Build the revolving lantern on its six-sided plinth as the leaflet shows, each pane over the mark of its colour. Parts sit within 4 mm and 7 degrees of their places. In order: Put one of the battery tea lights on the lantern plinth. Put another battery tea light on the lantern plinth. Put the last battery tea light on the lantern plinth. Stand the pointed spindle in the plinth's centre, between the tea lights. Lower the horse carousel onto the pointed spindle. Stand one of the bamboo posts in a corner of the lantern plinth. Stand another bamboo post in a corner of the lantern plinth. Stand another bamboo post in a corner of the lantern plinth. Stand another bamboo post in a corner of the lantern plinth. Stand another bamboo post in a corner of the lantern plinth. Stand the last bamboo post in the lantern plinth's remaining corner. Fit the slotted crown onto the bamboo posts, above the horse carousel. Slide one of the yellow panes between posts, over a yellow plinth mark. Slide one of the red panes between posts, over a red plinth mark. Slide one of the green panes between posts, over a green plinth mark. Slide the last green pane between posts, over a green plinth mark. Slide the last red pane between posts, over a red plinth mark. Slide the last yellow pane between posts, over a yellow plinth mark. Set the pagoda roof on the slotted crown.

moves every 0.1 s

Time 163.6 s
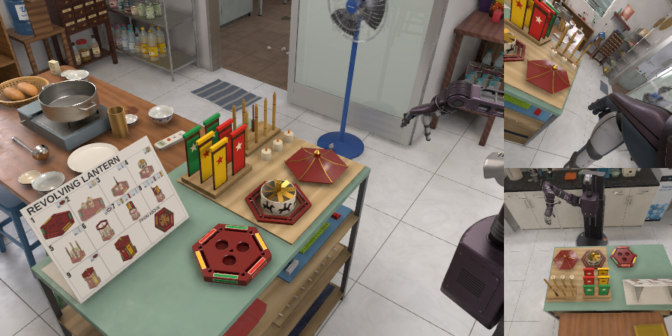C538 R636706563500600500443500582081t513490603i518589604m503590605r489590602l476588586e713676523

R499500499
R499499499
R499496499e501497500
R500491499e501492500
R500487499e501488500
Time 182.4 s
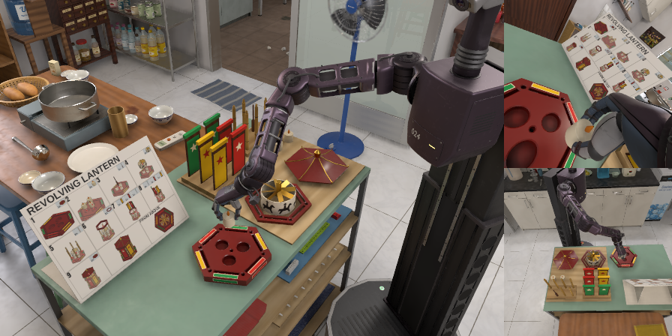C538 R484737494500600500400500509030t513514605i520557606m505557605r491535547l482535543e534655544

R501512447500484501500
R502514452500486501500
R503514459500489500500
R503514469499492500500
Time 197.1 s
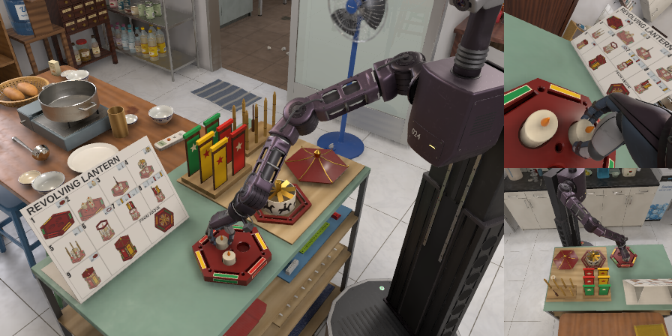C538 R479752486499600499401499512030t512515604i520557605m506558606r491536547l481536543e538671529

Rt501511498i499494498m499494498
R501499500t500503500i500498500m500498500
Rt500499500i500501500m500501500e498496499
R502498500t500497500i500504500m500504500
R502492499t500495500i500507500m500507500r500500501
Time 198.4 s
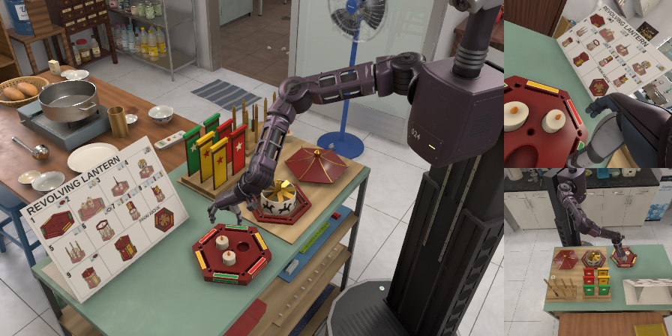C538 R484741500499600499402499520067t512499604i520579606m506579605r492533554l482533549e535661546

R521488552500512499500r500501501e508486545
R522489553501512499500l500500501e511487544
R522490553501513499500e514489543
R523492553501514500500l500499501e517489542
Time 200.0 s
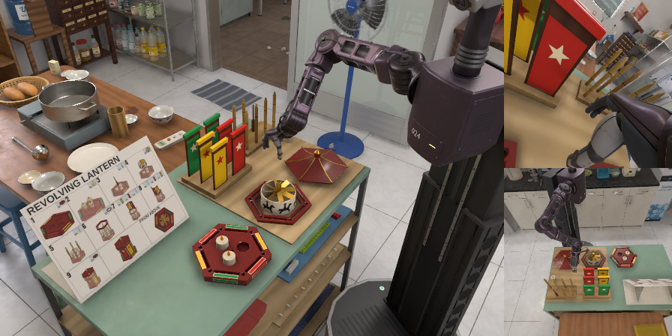C538 R523739584499600500446500584067t512499604i520579606m506579605r492534555l482533550e569648599

R523503552500514500500
R522502553500513500500
R521501553500512499500
R520500552500512499500
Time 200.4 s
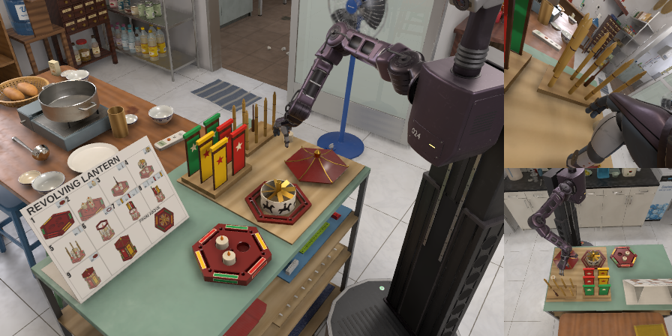C538 R532741605500600500462500593067t512499605i520579606m506579605r492534555l482533550e578644604

R519500551501511500500
R516501545501509500500
R513503538501507500500
R509505526500505500500e502503500
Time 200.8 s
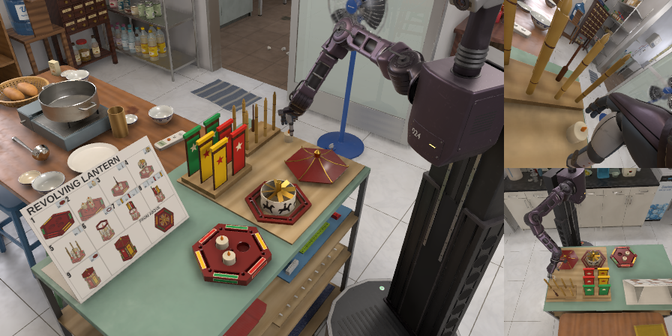C538 R538741624500600500475500597067t512499605i520579606m506579605r492534555l482533550e582642606

R505507516500503500500e498505499
R502505507e497505498
Re498502498
R500499499
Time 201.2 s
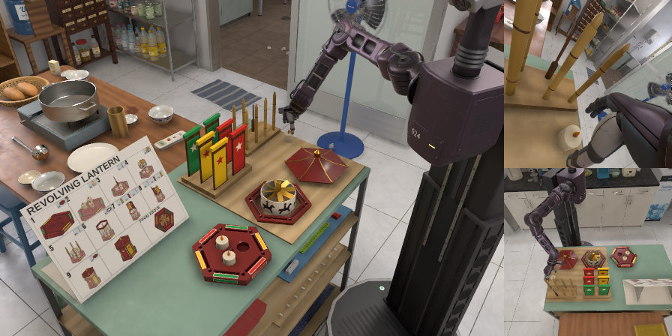C538 R540743629500600500478500597067t512499605i520579606m506579605r492534555l482533550e582643606

hold
hold
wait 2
R499500498
hold
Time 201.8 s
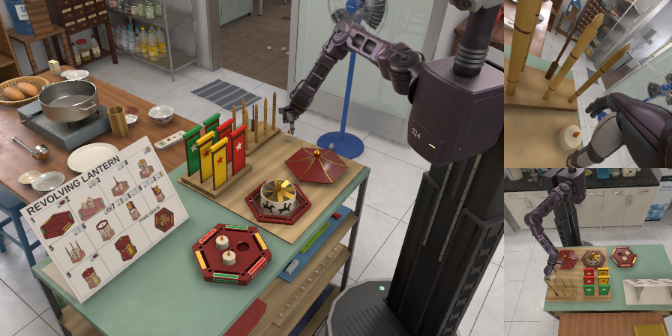C538 R539743629500600500478500597067t512499605i520579606m506579605r492534555l482533550e582643606

hold
hold
R500504498t500505500i500496500m500495500
R500510497
R500516497t500505500m500495500
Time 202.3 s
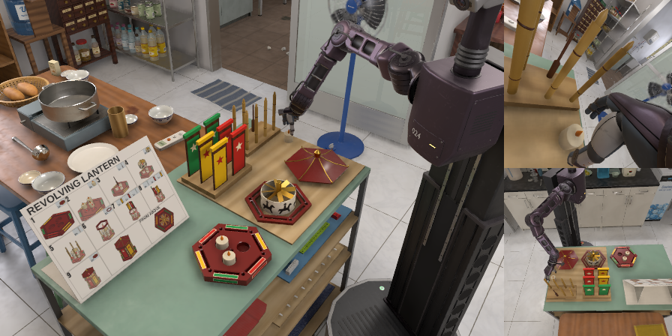C538 R539745629500600500478500597060t512503605i520576606m506575605r492534555l482533550e580644605

R500518498t500505500i500497500m500495500
R500516499t500505500i500496500m500495500
R500512499t500504500m500495500
R500506499t500504500i500496500m500495500
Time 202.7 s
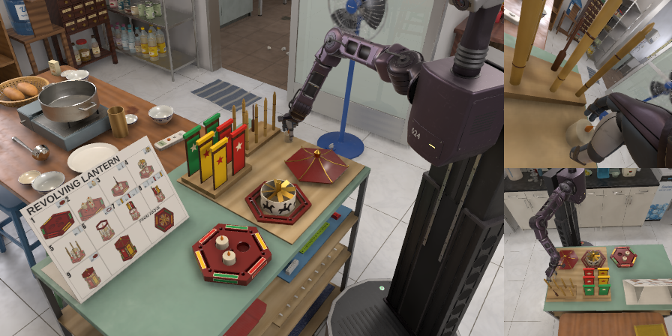C538 R539752628500600500478500597050t512508605i520572606m506569605r492534555l482533550e575648603

R501502499t500504500i500496500m500495500
Rt500504500i500496500m500495500
Rt500504500i500496500m500495500
Rt500504500i500495500m500495500
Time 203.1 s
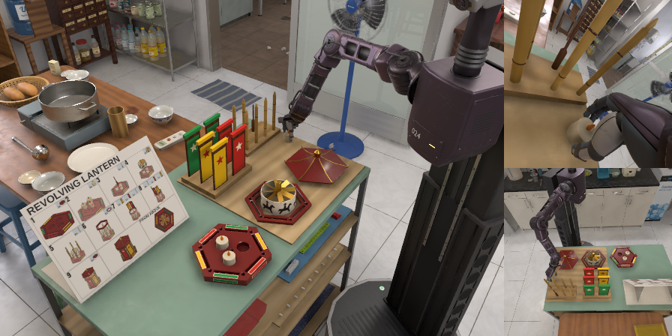C538 R539753628500600500478500597040t512513605i520567606m506563605r492534555l482533550e574648602

Rt500504500i500495500m500495500
Rt500504500i500494500m500494500
Rt500499500i500494500m500499500
Ri500494500
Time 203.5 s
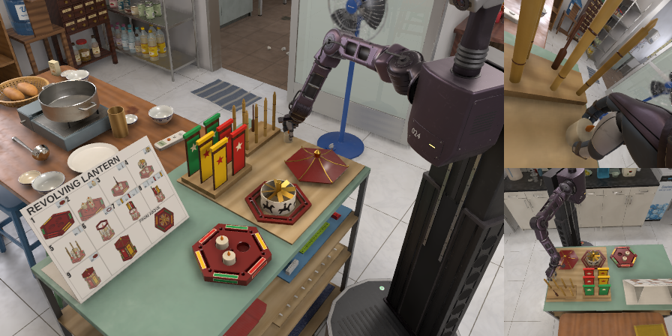C538 R539753628500600500478500597033t512514605i520560606m506560606r492534555l482533550e574648602

Ri500494500
Rt501505499i500498499m500497499
R499496498t501512498i500497498m499494498r500500499l501500498
R498491496500499500500t501516497i499495498m499493497r500500497
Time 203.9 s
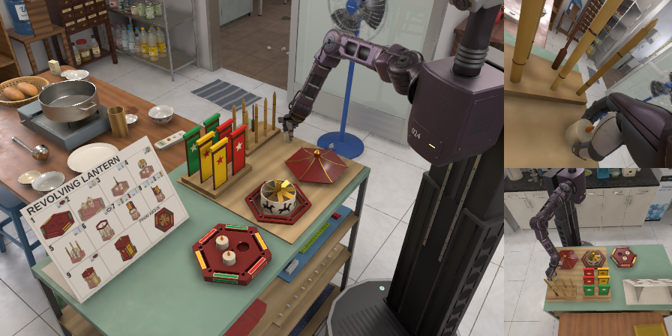C538 R539752628500600500478500597032t513514604i520558605m505558605r492534555l482533550e575648603

R495487488500497500500t501512498i499495499m500494498l501500498
R491485476500494500500r500500498l501500498
R486484464500491500500m500495499r500500498l501500498
R481484454500488500500r500500498l500500498
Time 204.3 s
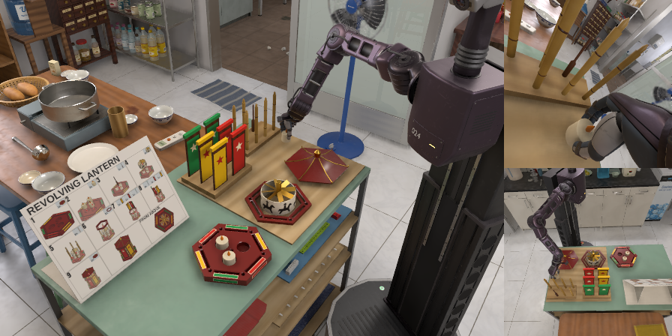C538 R536747620500600500470500596031t513515604i520558605m505558605r492534552l483533547e577645604

R479485448500485500500t501512498i499494499m500494498r500500498l500500498
R478487445500483500500t501511499r500500498l500500498
R479487445500482500500t501512498r500500498
R479487445500481500500t500511499i500495499r500501498l500501498
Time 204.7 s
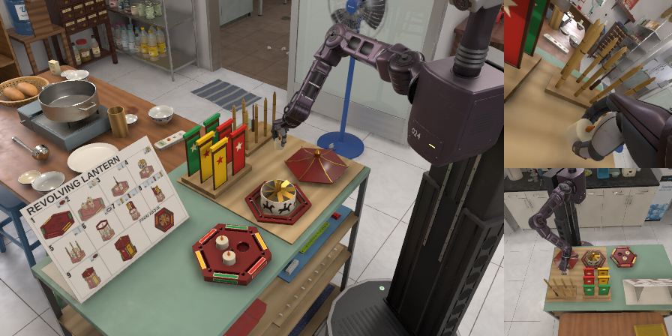C538 R527741599500600500450500587031t513515604i520558605m506558605r492533549l482533545e575646603

R481488445500480500500
R482488446500480500500
R483489446500480500500t501511498m500495499r499501499l500501499
R484489447500480500500
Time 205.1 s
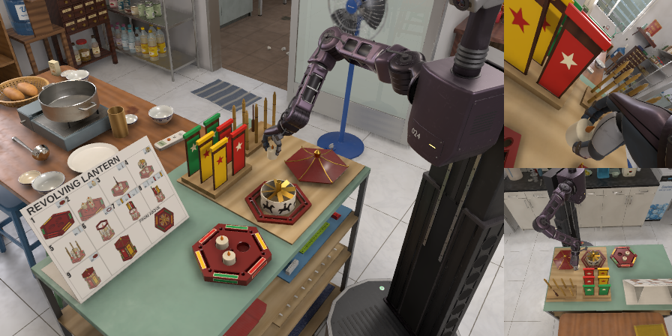C538 R520736578500600501428500570031t512515605i520558605m506558605r492535548l482534543e569648600

R486491448499480500500
R487492448499479500500
R487494449500480500500
R488495448500480500500
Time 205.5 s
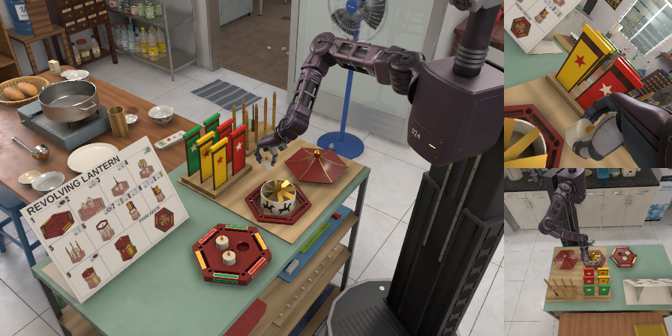C538 R514733557500600501412500547031t512515604i520558605m506558606r491535547l482534543e562650595

R487497447500480500500
R487498447499480500500
R487500446499479500500
R487500446500480500500t502512498m499494498r500501499l500501500
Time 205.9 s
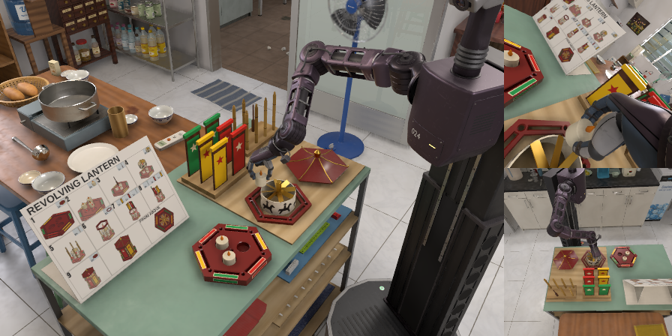C538 R509733536501600500402501520031t512515604i520558605m506558606r491535547l482534543e553654586

R486501445500480501500
R486502444500480501500e477506467
R486505443500480500500e477505463
R486506443500481500500t501513498i499493499m500493498e479506461
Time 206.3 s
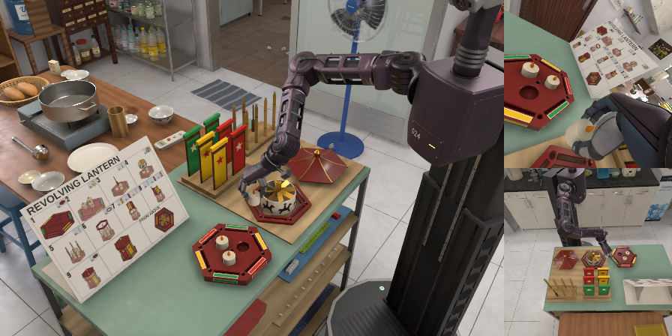C538 R503734514500600501400500492031t513515604i520558605m505558605r491536547l481535543e544657572

R486508443499483500500t501515497i499493498m500493497e482508460
R486511446499484500500t501516497i499492498e485509459
R488515451500486500500e488511458
R490518459500489501500e492512462
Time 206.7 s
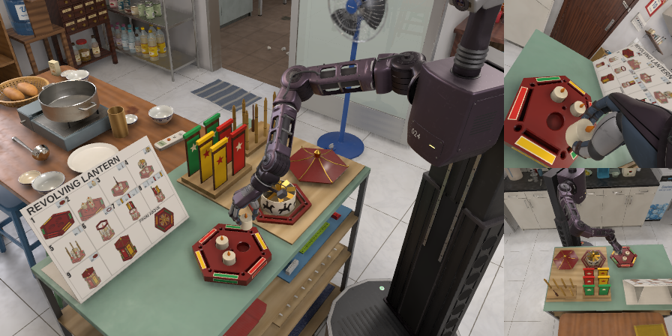C538 R497738492501600501405501470030t513515604i520558605m505558605r491536547l481535543e537660555

R494519472500492501500
R497517485499494501500
R499513494
R500506498500499500500t500511498i499495499m500495499
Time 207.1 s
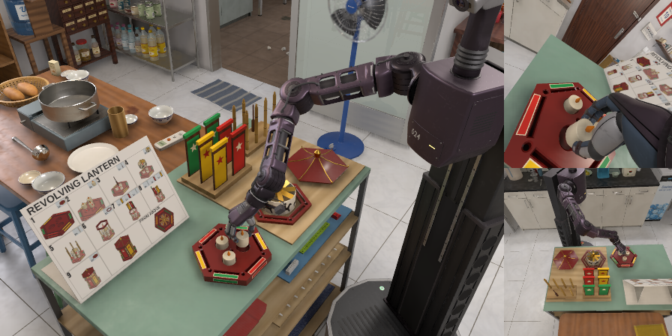C538 R495746484500600500408500462030t513515604i520558605m505558605r491536547l481535543e537665547

hold
hold
Rt501511498
hold
hold
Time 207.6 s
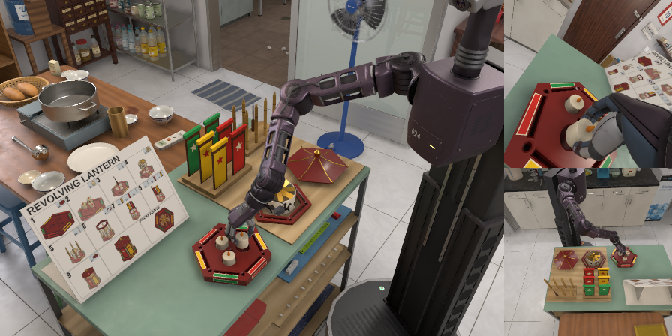C538 R494746484500600500408500462031t512515604i520558605m505558605r491536547l481535543e537665546

R502499500
R502499501
hold
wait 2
R502501499
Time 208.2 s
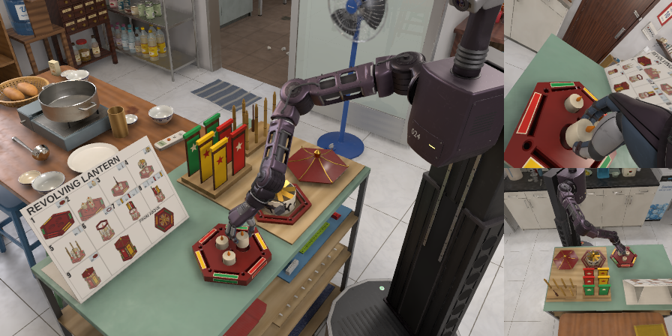C538 R495746485500600500408500462031t512515604i520558605m505558605r491536547l481535543e537665547

R503503498500500501500
R503504497
R502505498
R501505499
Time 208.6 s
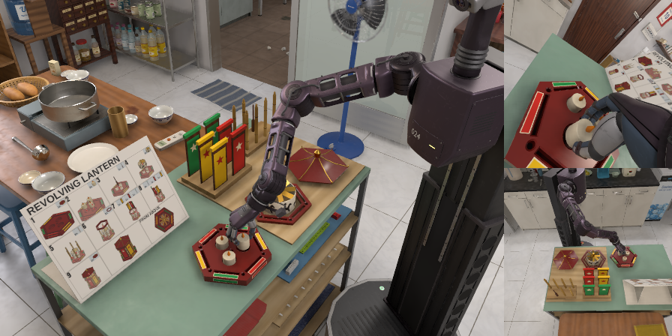C538 R495748484499600500408500462031t512515604i520558605m505558605r491536547l481535543e537666546

R501506500501500501500
R501505500
R501505500
R501505499
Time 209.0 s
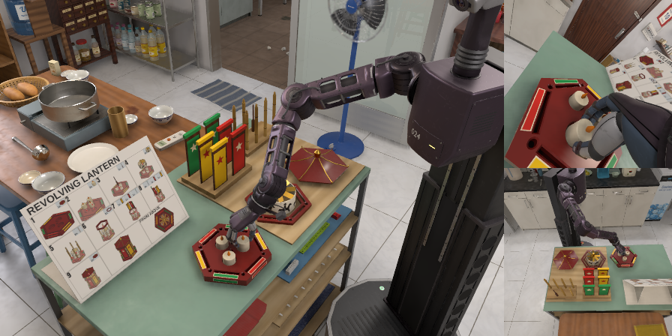C538 R495750484499600501408499462031t512515604i520558605m505558605r491536547l481535543e538668545

R501506499
R501506499
R502504500
hold
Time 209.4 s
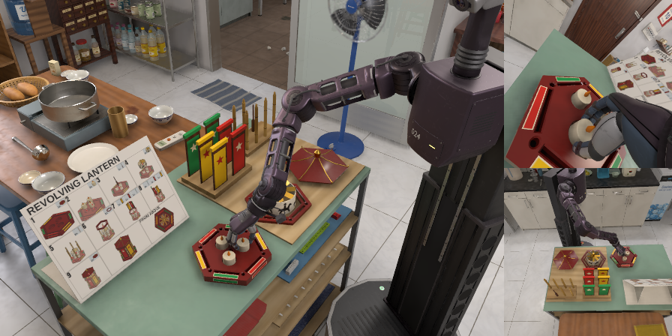C538 R495752484499600501408499461031t512515604i520558605m505558605r491536547l481535543e538670544

R501501500t502513498i499494498m500494498
Rt502514497i499493498m500493497
Rt502516497i499492498m500492497
Rt501513498i499494499m500494498
Rt500505500i500498500m500498500
R501500500t500499500i500501500m500501500
Rt500497500i500503500m500503500
R501499500t500495500i500505500m500505500
R501494500t500491500i500512500m500513500r500500501l500500502
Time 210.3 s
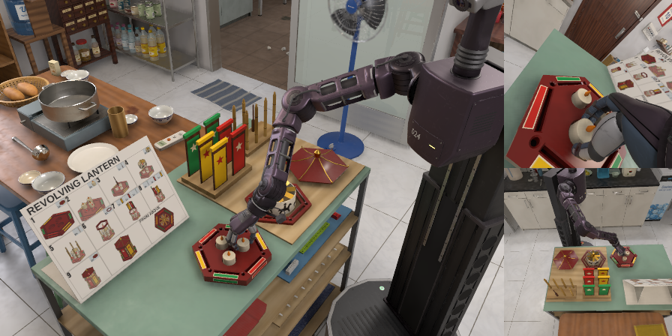C538 R495753484499600501408499461037t512512604i520561605m505561605r491536547l481535543e538670544

R501487499t500495500i500510500m500510500r500498505l501498504
R501484499t501498500r500499504l501497504
R501484500t501501500r500499505l501498504
R501489500r500499504l500500503
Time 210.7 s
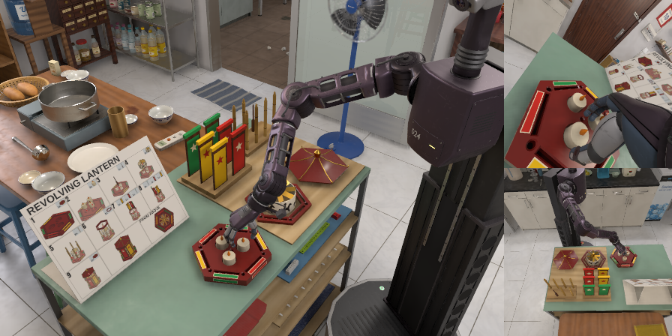C538 R495747484499600501408499462051t513507604i520571605m505571605r491534552l482533547e537667546

Rr500499504
Rr500500502l500500502
hold
hold
R502492503500501500500t500511500i500489500m500489500e498493503
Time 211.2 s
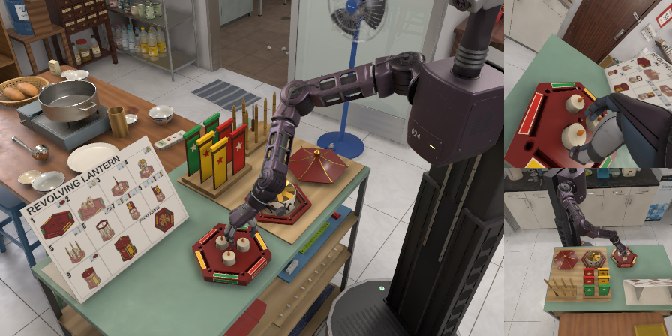C538 R495746484499600501408499462051t513507604i520571605m505571605r492534555l482533550e537666547

R503485508500503500500t500512500i500488500m500488500e498488510
R506478520500506500500t500504500i500495500m500495500
R509476533500508500500t500505499i500498499m500498499l500500499
R511474544500511500500t500503500i500497500m500497500l501500500
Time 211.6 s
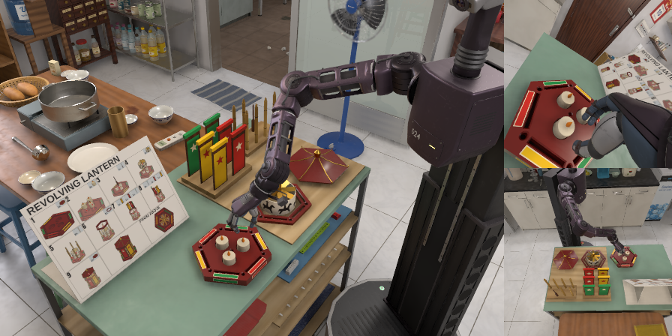C538 R497739491499600501405499468032t513517604i520562605m506562605r492534555l482533550e537661555

R513477550500513500500
R514480552500514500500t500503500m500498500e516484544
R513482552500514500500t500509498i499495499m500495499r500500498l500500498
R513483553500515499500t500501500i499500500m499500500r500500501l499500500
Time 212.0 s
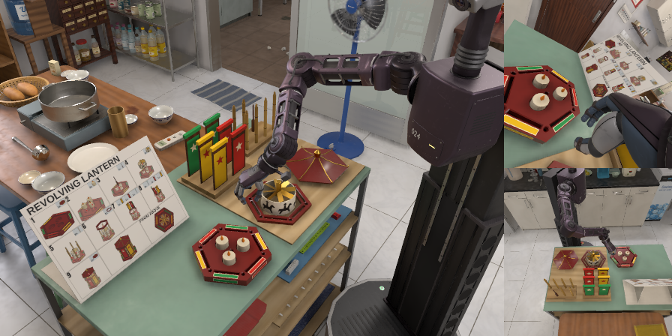C538 R502730512499600501401499486022t513522604i520557605m505557605r492534555l482533550e544655573

R513484553500516499500i500501500m500501500r500500501l500500501
R512483554500517500500l500500501
R511483554500517500500
R510483554501518500500t500499500
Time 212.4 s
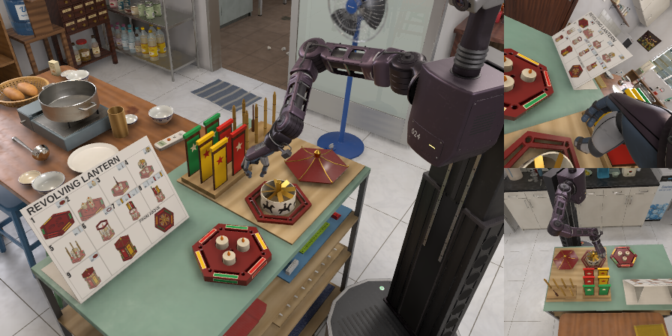C538 R506724534499600500400499509024t513521604i520558605m505558605r492534556l482533550e555650588

R509483553501518500500
R508481554500518500500
R506481553500518500500
R505481554500519499500
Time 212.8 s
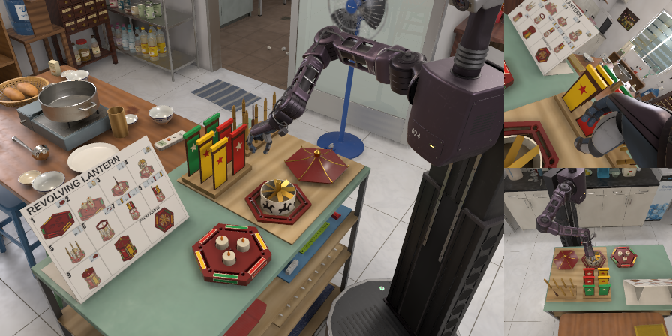C538 R509717556499600501406499534025t513521604i520558605m505558605r492534556l482533550e568645599

R503482554500519499500
R502483555500519500500
R501484555501519500500
R499485555501518500500
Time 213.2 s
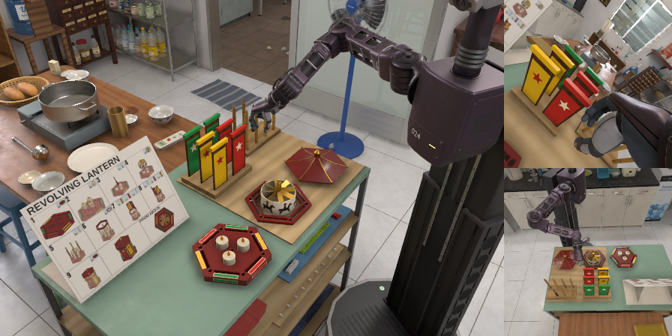C538 R510710579500600500418500557025t513521604i520558605m505558605r492534556l482533550e579641605

R498487555500518500500
R496490556500518500500
R496492556500517500500
R495495556501516500500
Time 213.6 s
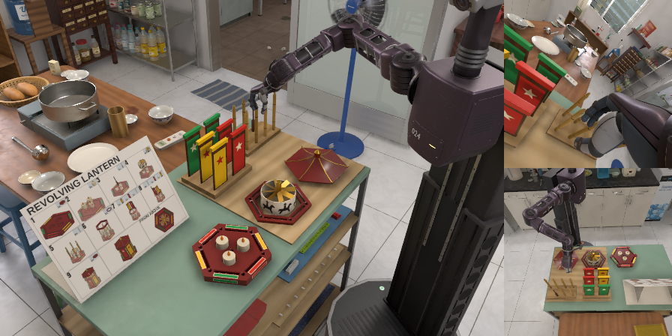C538 R509705601500600500435501576025t513521604i520558605m505558605r492534556l482533550e585639607

R495497556501516500500
R494501556501516501500
R493506555500515501500
R494515551501513500500
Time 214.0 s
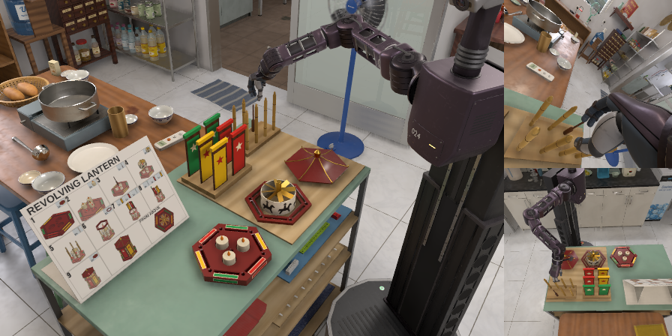C538 R507706625500600499453500588025t513521604i520558605m505558605r492534556l482533550e583640607

R494523546501512500500
R495528534501510500500
R496530522501508501500
R498526511501506501500
